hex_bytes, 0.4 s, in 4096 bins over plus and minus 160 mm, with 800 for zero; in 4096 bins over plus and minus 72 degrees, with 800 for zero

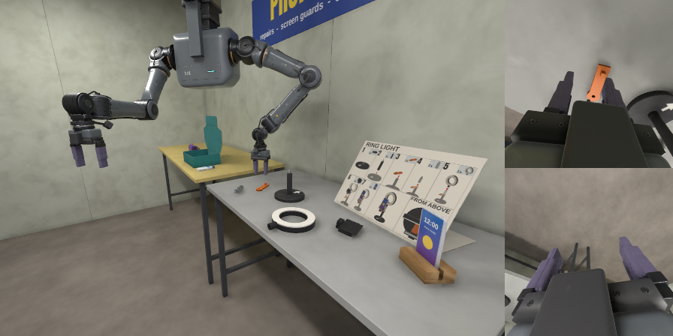R -586 175 804, 0 100 0, -97 0 26, 94. L 36 341 1211, 0 100 0, 88 0 -47, 48. Base. Camera 417, -1 25 97, 100 3 0

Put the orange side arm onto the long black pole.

8008008008008008000006319428F28017FD8617D4800800800
